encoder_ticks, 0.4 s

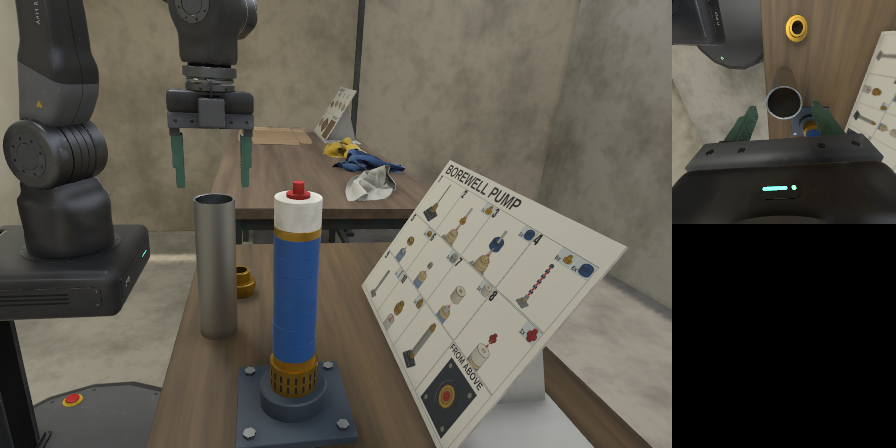R joints 26 13 103 0 65 58, 346 -211 974, 0 0 -100, 99 11 0, 78. Torso joints 387. Base. Camera 406 -839 1129, 18 92 -33, 98 -17 6
2340,2192,3219,2047,2783,2708,78,387,0,0,2048

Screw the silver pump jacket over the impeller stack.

2341,2203,3229,2049,2762,2707,78,387,0,0,2048
